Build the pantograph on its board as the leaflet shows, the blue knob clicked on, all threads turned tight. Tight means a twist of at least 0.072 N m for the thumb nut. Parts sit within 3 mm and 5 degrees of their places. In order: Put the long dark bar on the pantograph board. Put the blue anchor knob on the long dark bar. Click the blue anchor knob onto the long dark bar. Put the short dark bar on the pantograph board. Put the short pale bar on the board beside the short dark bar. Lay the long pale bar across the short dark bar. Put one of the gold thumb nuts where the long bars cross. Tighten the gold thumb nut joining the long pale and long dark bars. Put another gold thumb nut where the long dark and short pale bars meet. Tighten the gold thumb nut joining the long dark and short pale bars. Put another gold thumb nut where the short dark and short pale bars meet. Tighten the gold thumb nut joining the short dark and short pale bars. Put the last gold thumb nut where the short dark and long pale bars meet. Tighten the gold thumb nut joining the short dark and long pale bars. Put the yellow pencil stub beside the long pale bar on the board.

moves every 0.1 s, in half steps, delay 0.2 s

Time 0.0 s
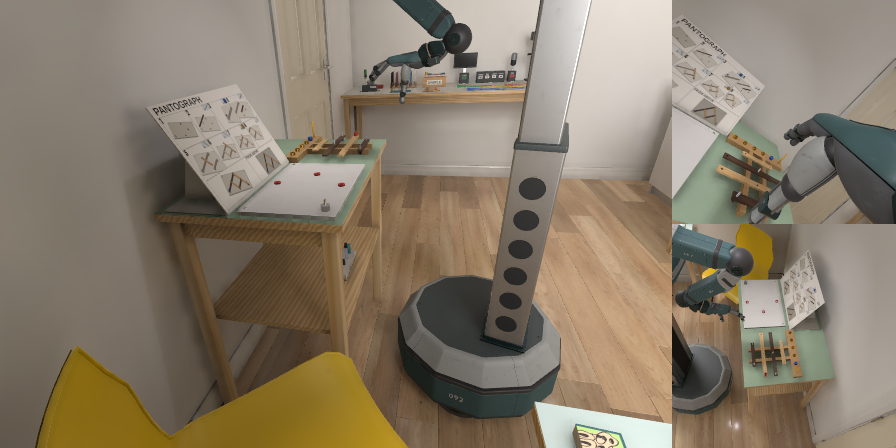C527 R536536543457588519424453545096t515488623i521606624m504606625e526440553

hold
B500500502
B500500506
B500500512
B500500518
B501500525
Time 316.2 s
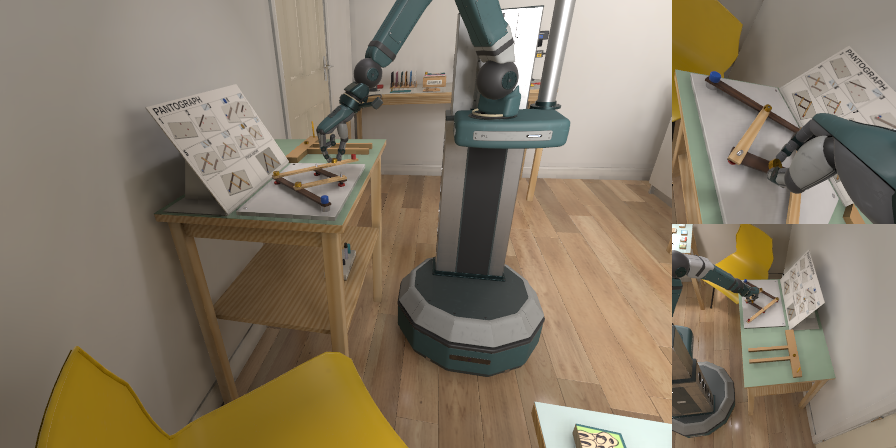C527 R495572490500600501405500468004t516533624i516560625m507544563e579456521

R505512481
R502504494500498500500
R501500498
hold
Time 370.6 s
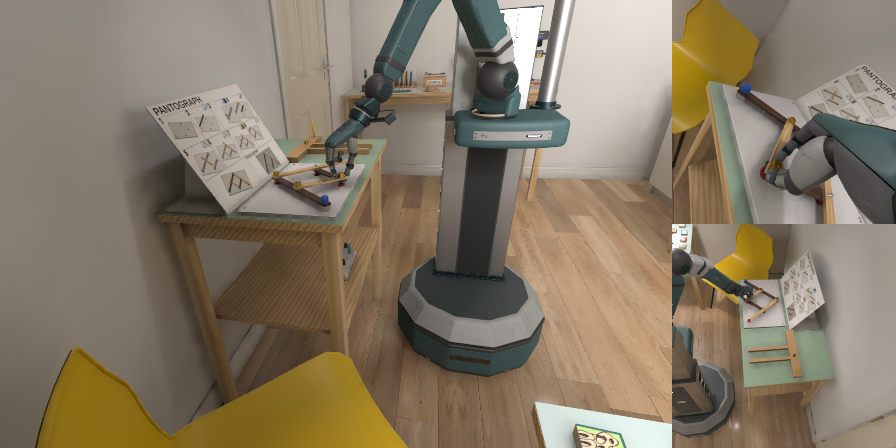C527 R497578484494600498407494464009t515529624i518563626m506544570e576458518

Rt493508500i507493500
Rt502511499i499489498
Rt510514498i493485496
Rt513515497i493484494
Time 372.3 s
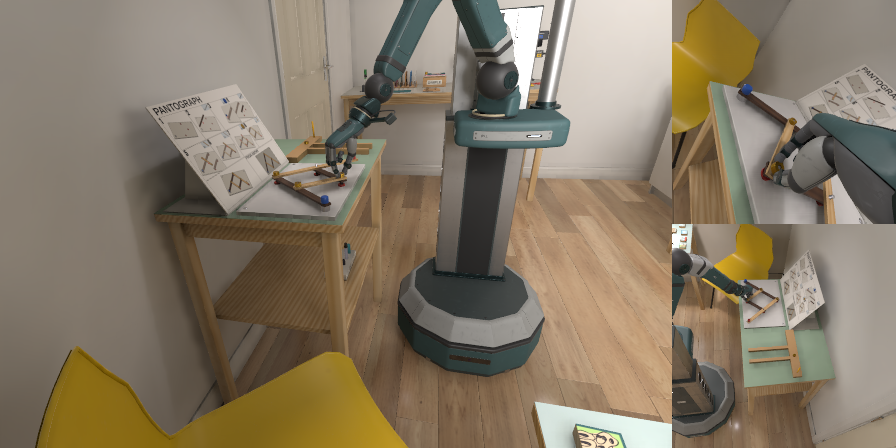C527 R498578483494600498407494463002t506533624i517557626m506544570e576458518

Rt504497500
Rt500498500i501502500
Rt498499500
Rt500501500i499500500
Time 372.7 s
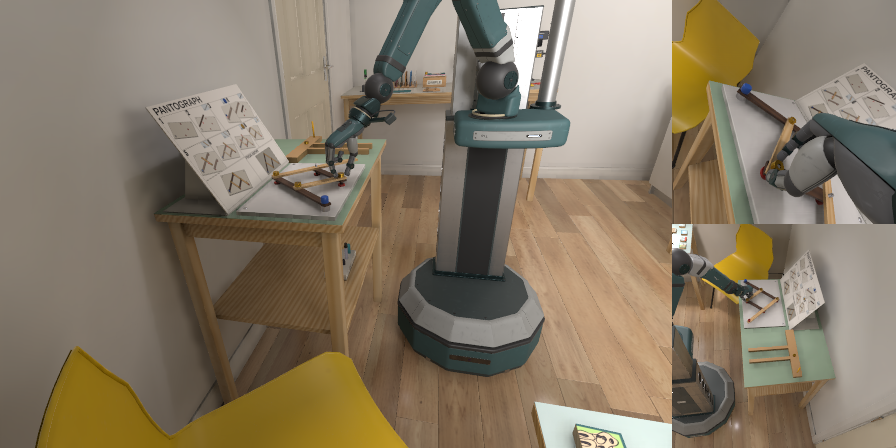C527 R497578484494600498407494464010t517529624i516564626m506544570e576458518

Rt500500501i499500500m500500502
Rt499500501i499501500
Rm500500502
R499490504500502500500t499498500i500503500m500500502
R496470515500504500500t500498500m500500502
R491462536500508500500m500500502
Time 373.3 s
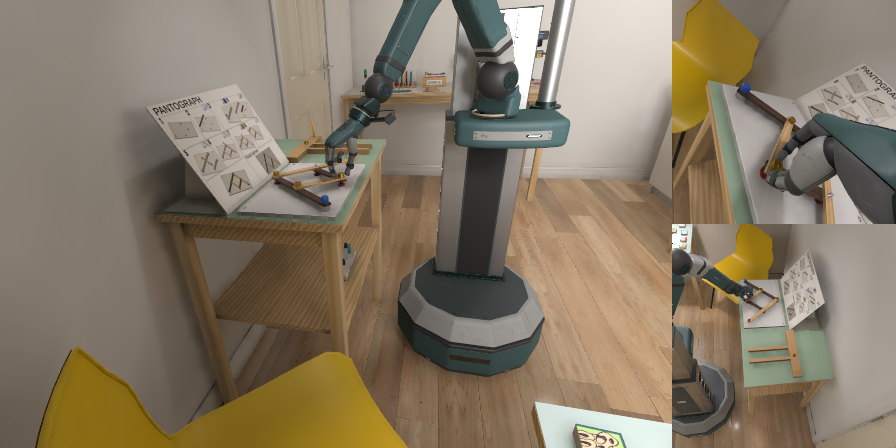C527 R497577484494600498407494464012t515528625i516566626m506543572e577458519

R482474568501516498500
R475490593501522498500m500500501
R472498604501524498500
R472500604501524498500
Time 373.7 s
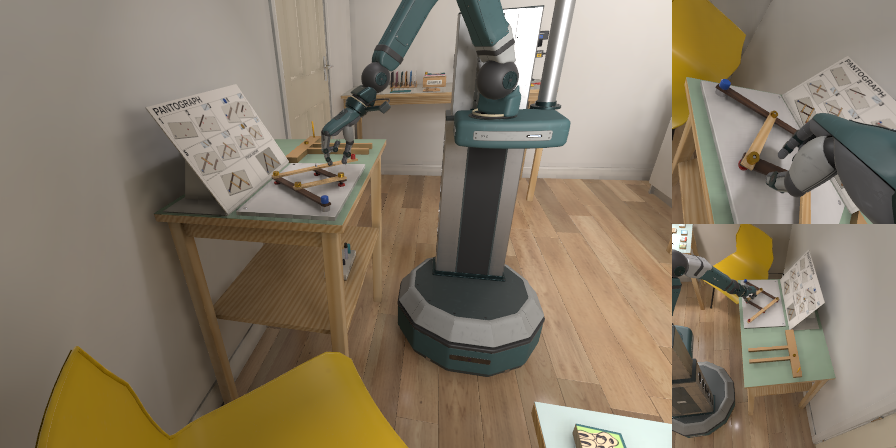C527 R494572497495600498404495474013t515527625i516567626m506543574e580455524

R472500606501524498500
R472500606501524498500
R471500608501524498500
R471500608501522498500
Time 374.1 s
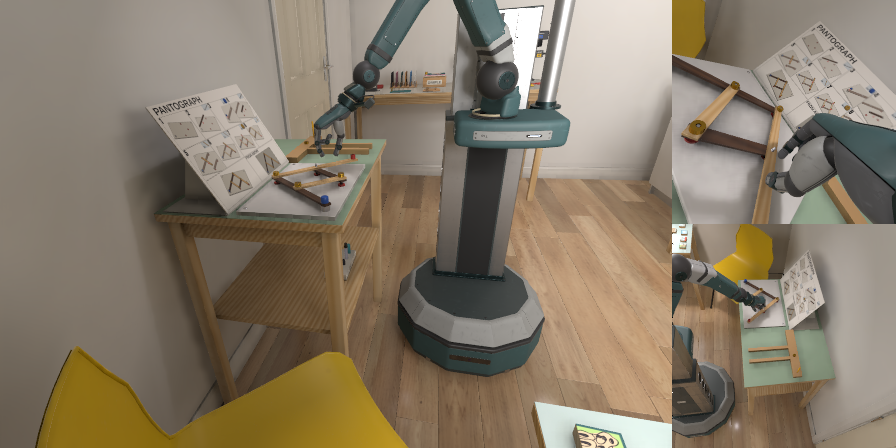C527 R487572520496600499400496493013t515527625i516567626m506543574e578456530

R473500608501522498500
R473500608501522498500
R473500608500522500500
R473500608500520500500
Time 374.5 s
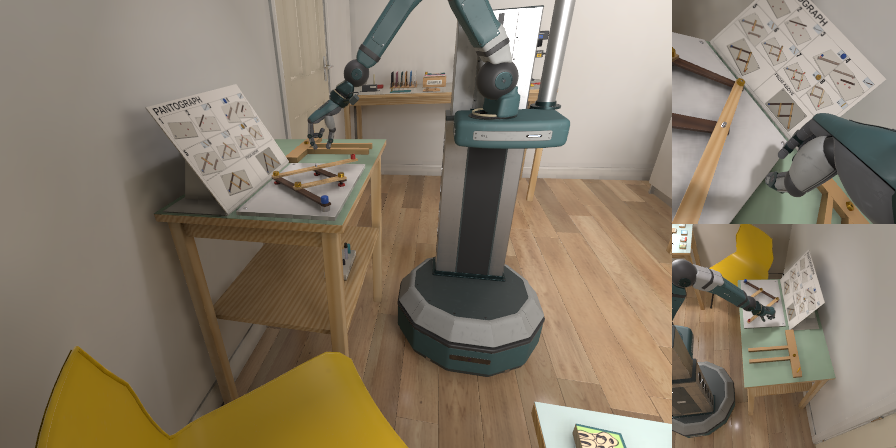C527 R481572542498600500400498510013t515527625i516567626m506543574e574458537

R473500608501520498500
R473500608501518498500
R473500608501518498500
R475500606500518500500
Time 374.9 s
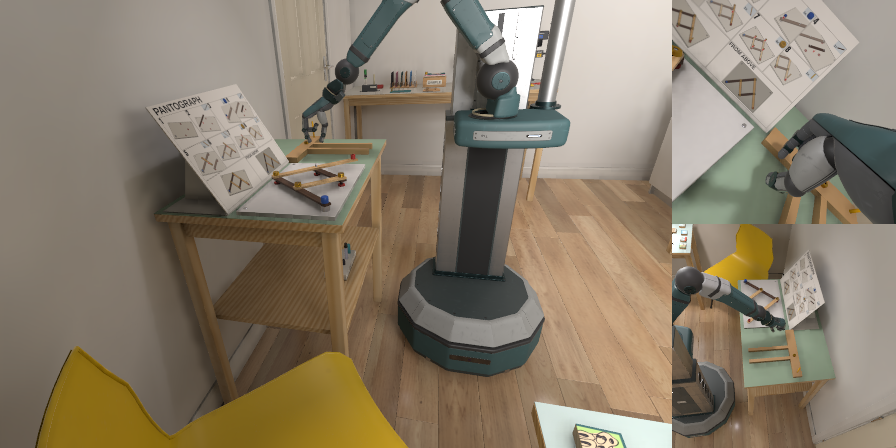C527 R475572564499600500403499524013t515527625i516567626m506543574e569461544

R475500606500518500500
R474500603500516500500
R476502602501514498500
R481510586501512498500
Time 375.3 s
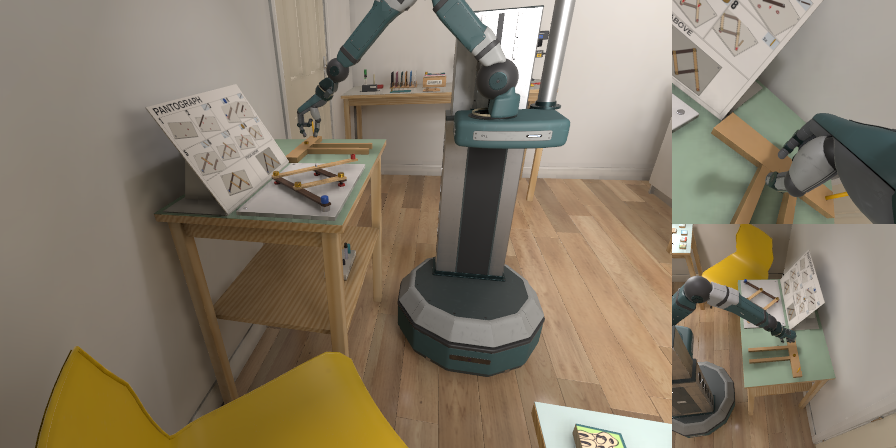C527 R470572583499600500406500535013t515527625i516567626m506543574e564467553

R487522559500508500500
R492524532
R499514514502502501500
hold
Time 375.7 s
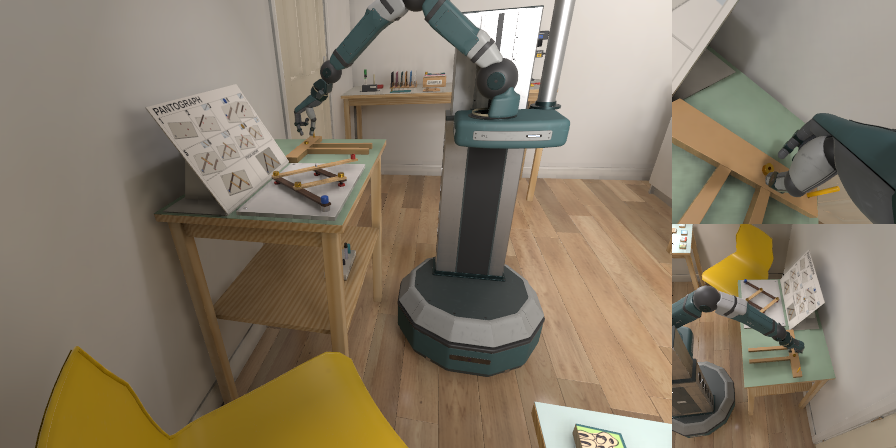C527 R466576596500600500409501541013t515527625i516567626m506543574e560473559

hold
R500500500500500500500
hold
hold
hold
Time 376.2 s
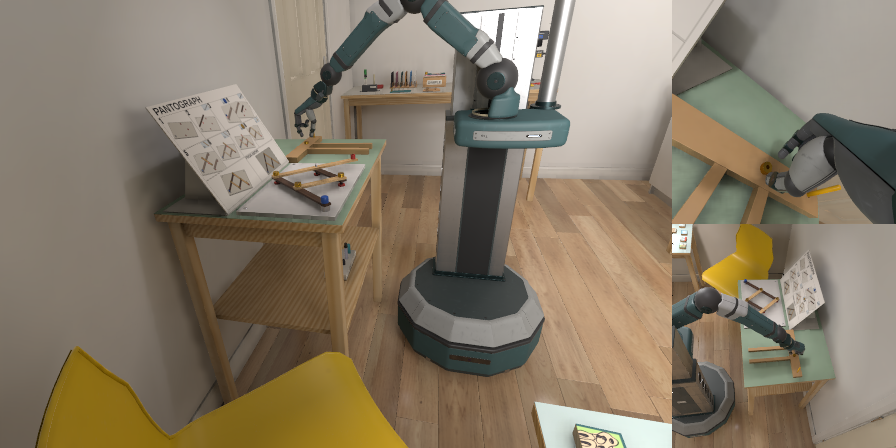C527 R466577597500600500409500541013t515527625i516567626m506543574e560473559

R497514497
R493526496500498500500
R494530498
R497526497
R500516500
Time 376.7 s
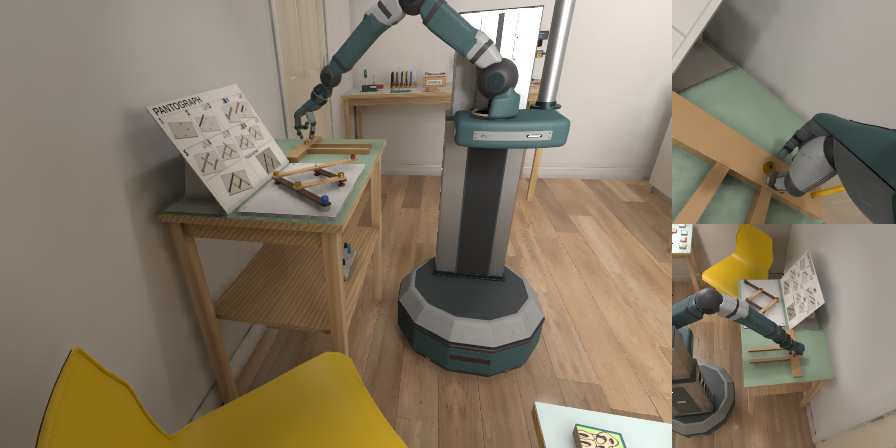C527 R465580596500600500408500540013t515527625i516567626m506543574e558475560

R500506500
hold
Ri499501500
Rt500506500i500495500
hold
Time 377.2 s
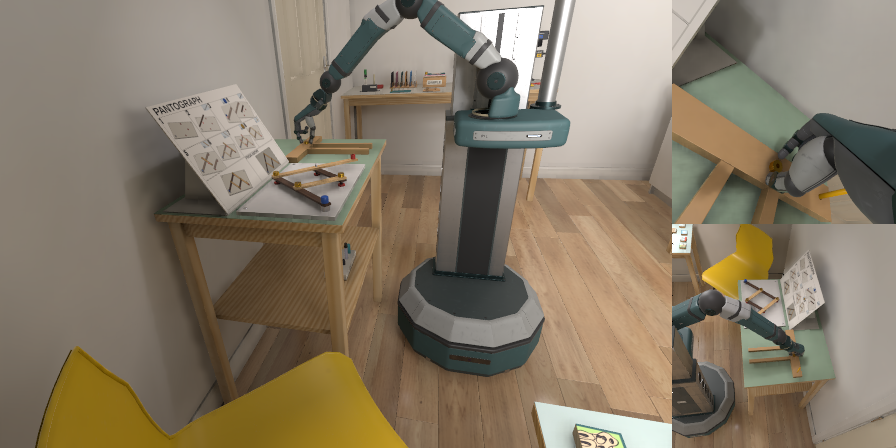C527 R465583596500600500408500540013t515527625i516567626m506543574e557476560

Ri500494500
Rt500505500i501493500
Rt500505500i501493500
Rt500501499i501495499
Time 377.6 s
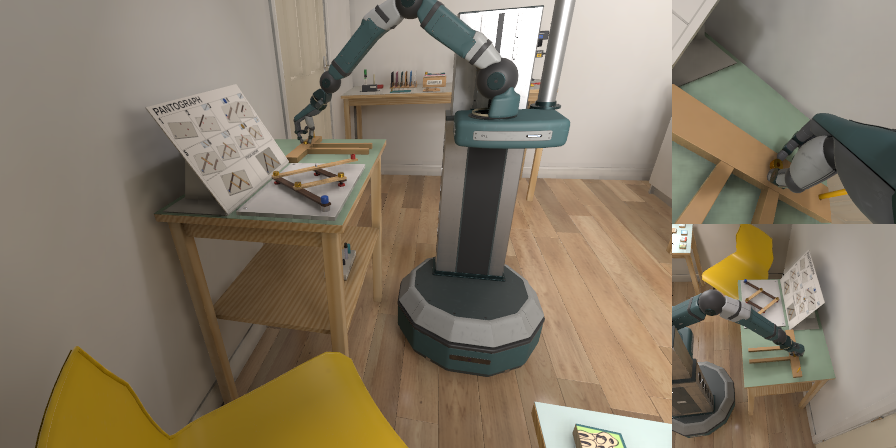C527 R465583596500600500408500540006t515532625i515563626m506543574e557476560

Rt500505498i501493497m500500499
Rt501509497i502489496m500500497
Rt501513496i501487496
Ri501488496m500500497
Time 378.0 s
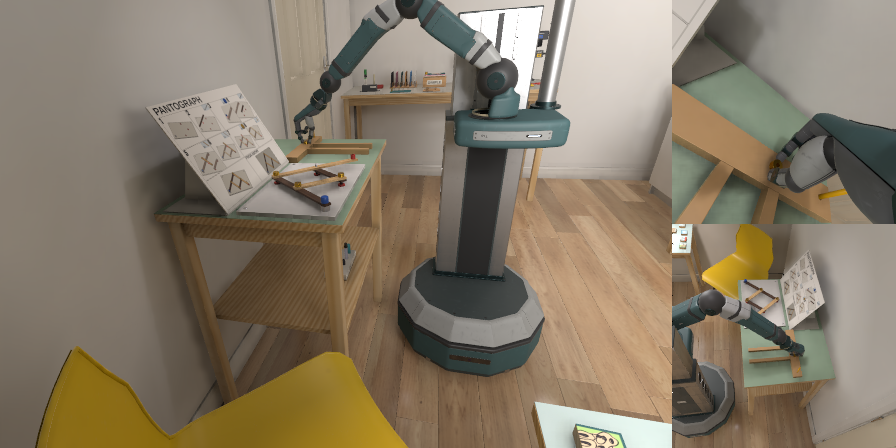C527 R465583596500600500408500540004t515533624i516560626m506544573e557476560

Rm500500497
Rm500500497
Rt502512496m500500497
R500496500
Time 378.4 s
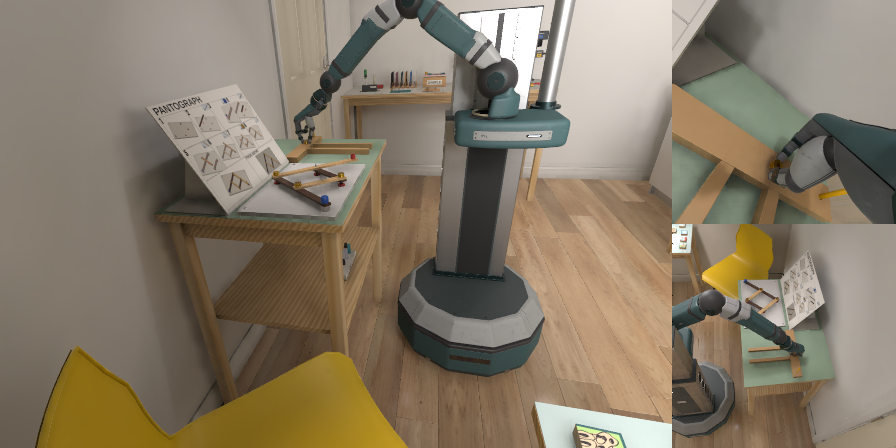C527 R465583596500600500408500540003t515533624i516560625m506544570e557476560

R501474498m500500497
R502450494
R507444467500494500500
R509454435500490500500m500500497
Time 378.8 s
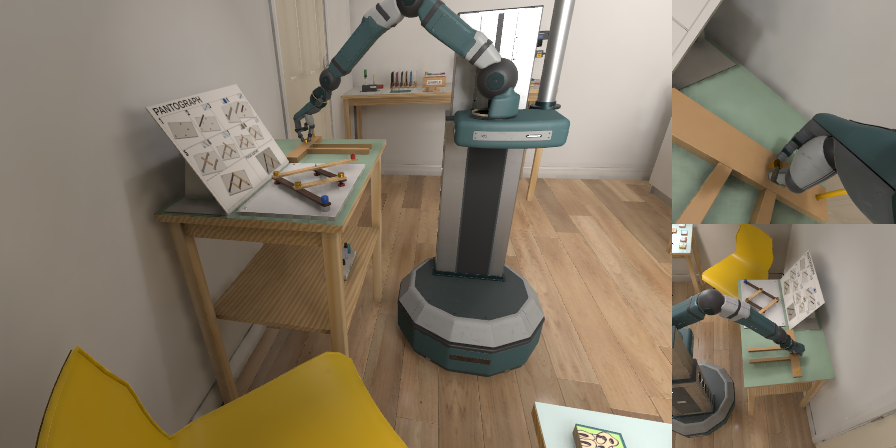C527 R465578596500600500408500540003t515533624i516560625m507544566e559474559

R512474414500486500500
R513490402500484500500
R514498398500482500500m500501498
R514500395498482499500
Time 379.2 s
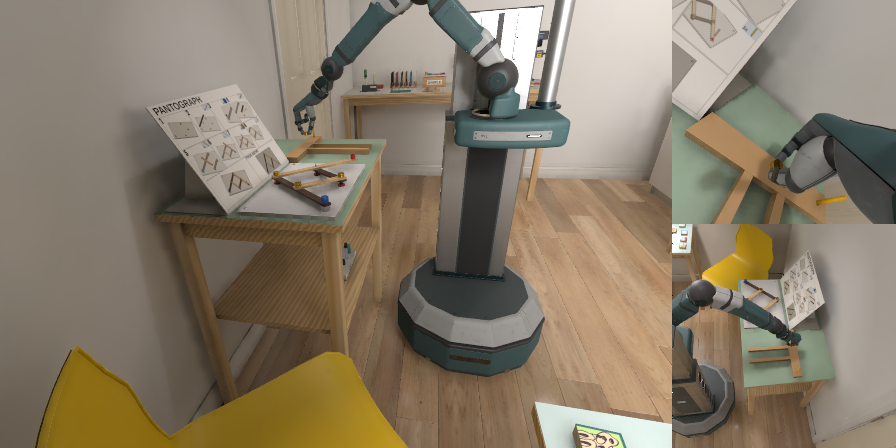C527 R468571577499600500405499530003t515533624i516560625m507544564e564467551

R515500393498482499500
R514500392498482499500
R513500394500480500500
R514502395500480500500
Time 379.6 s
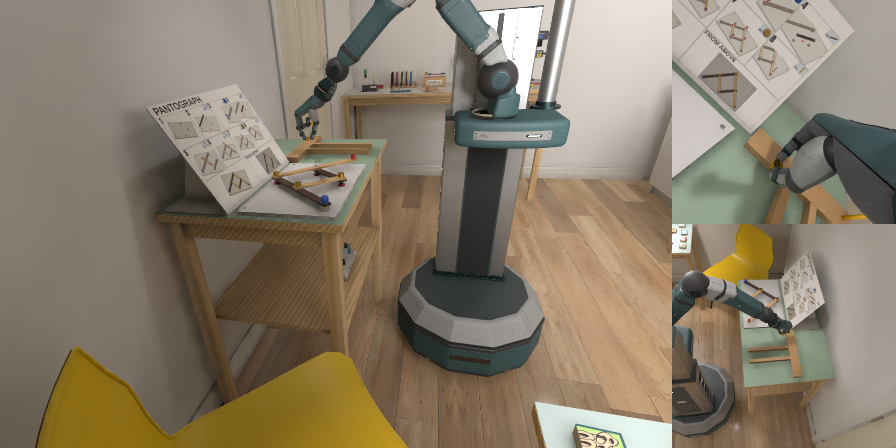C527 R471571558500600500402500518004t515533624i516560625m507545562e567463543

R514500395498480499500
R515500393498480499500
R514500392500480500500
R514498395499480502500
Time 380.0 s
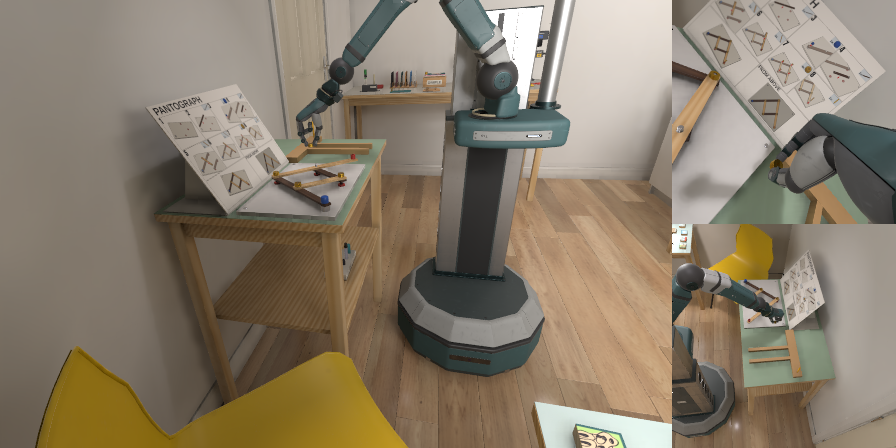C527 R475572536500600501400500503004t515533624i516560625m507545562e570460536

R514500398498480499500
R515504403498482499500
R509514427500486500500
R505522453500490500500
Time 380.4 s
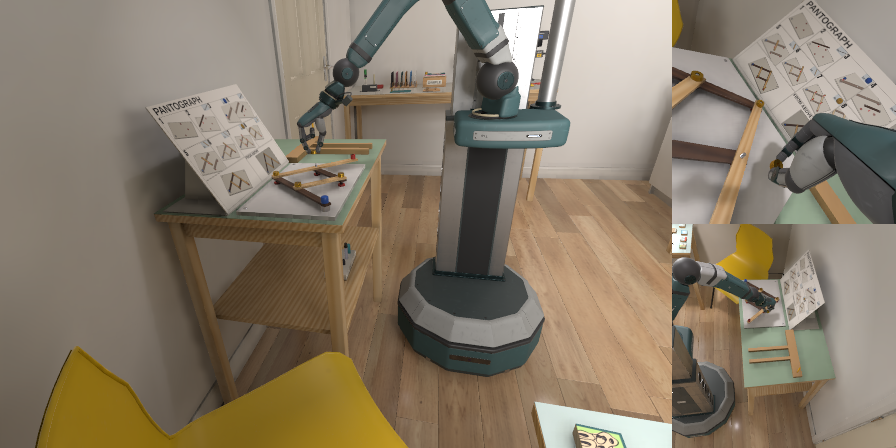C527 R478572514500600500401500488004t515533624i516560625m507545562e571460529

R503516474
hold
hold
hold
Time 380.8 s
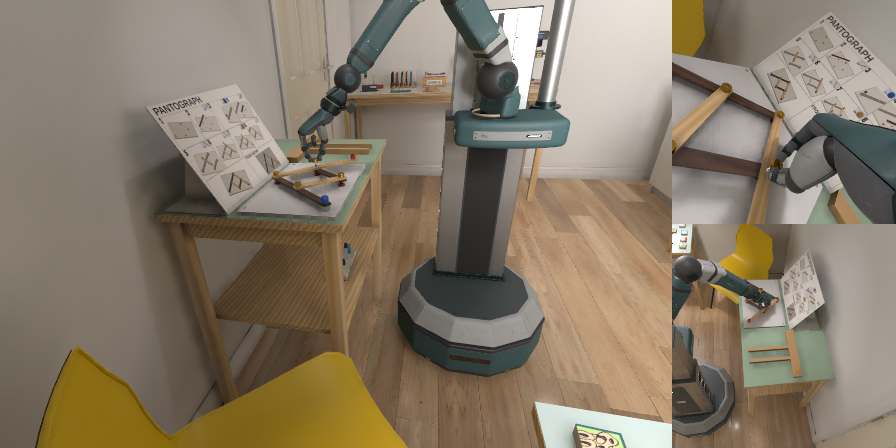C527 R479575509500600500401500485004t515533624i516560625m507545562e569461527

hold
R500500500
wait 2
R502502501
R503504500
R501506498
R501506498
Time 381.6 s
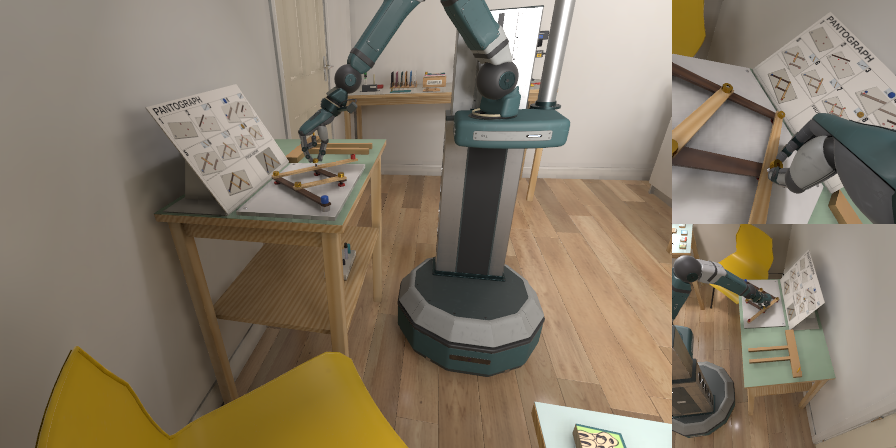C527 R479575509500600500401500485004t515533624i516560625m507545562e569461527

R500506500
R500506500
R500508500
R500510500
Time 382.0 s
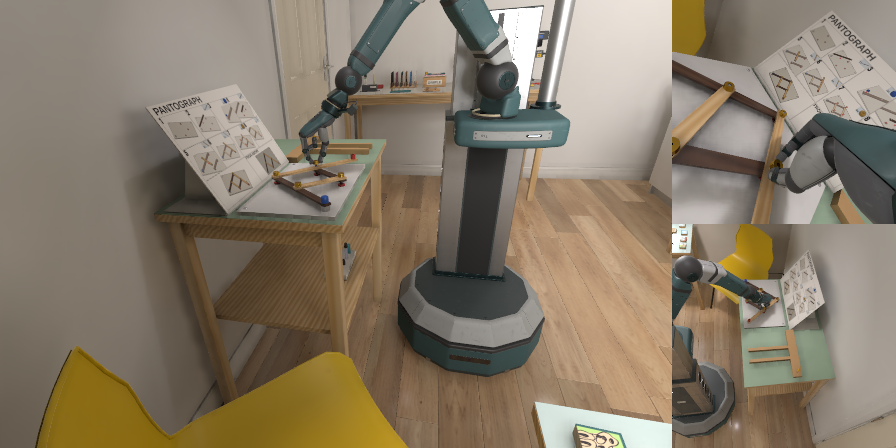C527 R479577509500600500401500485004t515533624i516560625m507545562e568461527

hold
R500502500
hold
hold
hold
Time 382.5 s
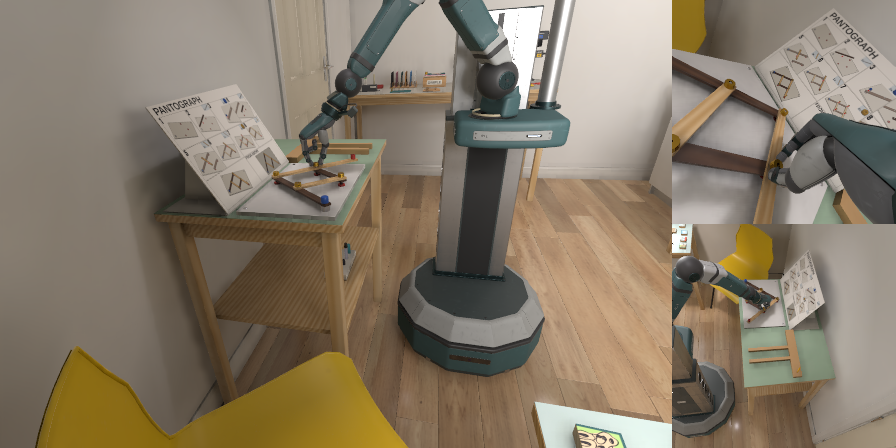C527 R479578509500600500401500485004t516533624i516560626m507545562e568462527

Rt503512497i502489497
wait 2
Rt501506498i500494498
Rt499500500i499500500
Rt500498500i500502500
Rt500496500i500504500
hold
R502500501
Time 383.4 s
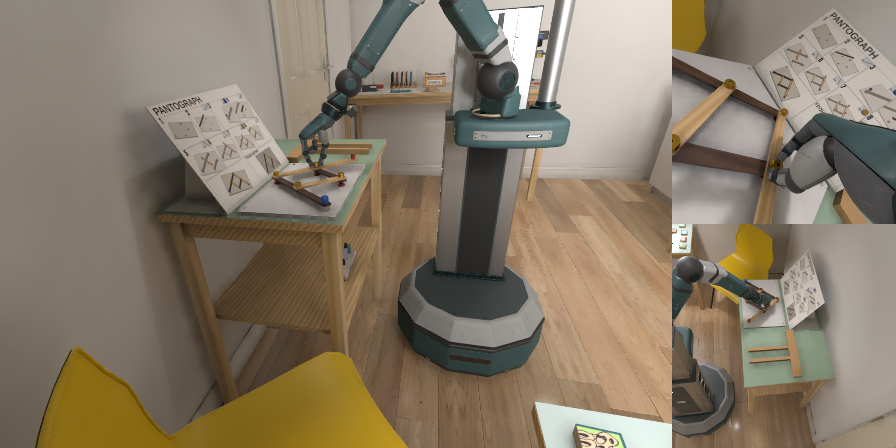C527 R479578509500600500401500485007t515531624i516562626m507545562e568462527

Rm500500502
Rm500499507
R501500498499500504500m500499505
R503500500498500512500m500499508
